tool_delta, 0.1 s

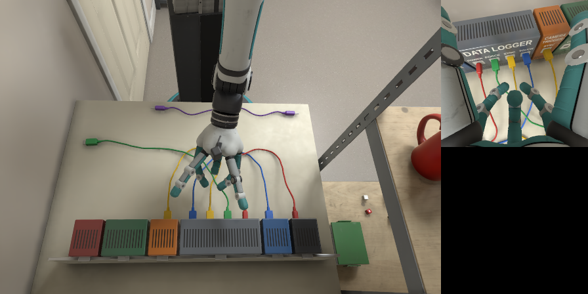R 18 655 214, -13 72 -68, -46 57 68, 93, tips 0 -124 123, 112 -36 129, 11 14 146, 13 -17 93, -18 -6 147. Base. Camera 756, 5 90 43, 100 -6 0

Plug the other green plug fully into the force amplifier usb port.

R524528485492511514499t500500499i500500500m500500500r500500500l500499500 B500500500
